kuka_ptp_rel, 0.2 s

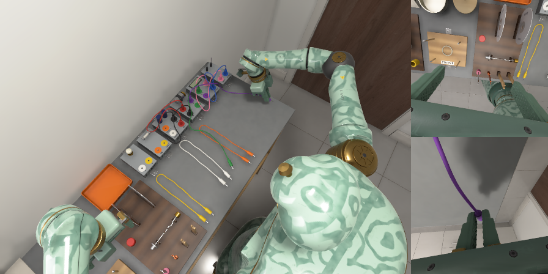R joints 115 57 -121 85 -123 122 -40, 454 -443 63, -44 -18 -88, 38 -92 0, 11. L joints -4 125 37 111 164 -112 75, 416 328 314, 0 0 -100, 0 -100 0, 110. Torso joints 237. Base. Camera 215 219 974, 30 -34 -89, -74 -67 0

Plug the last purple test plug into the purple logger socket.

R: PTP_REL {A1 1.13, A2 3.46, A3 6.67, A4 4.57, A5 1.96, A6 -3.98, A7 8.64}
R: GRIP(0.0)
L: PTP_REL {A1 0.05, A2 -0.01, A3 0.00, A4 0.04, A5 0.02, A6 -0.01, A7 0.03}
